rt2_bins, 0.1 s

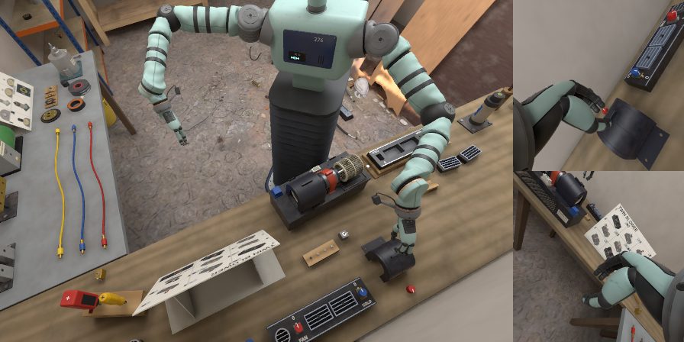R 469 -380 240, 0 0 -100, 64 77 0, 39, tips 13 13 104, 17 65 106, 3 65 106. L 594 437 164, 4 0 -100, -88 -48 -4, 22, tips 12 -22 105, 18 -56 105, 3 -57 105. Base. Camera 955 185 992, -48 -26 -84, -36 93 -8

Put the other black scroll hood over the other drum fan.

0 128 128 128 128 128 128 130 128 128 128 128 128 128 128 128 128 130 133 122 127 130 144 188 128 128 128 128 128 128 128 128 128 128 128 128
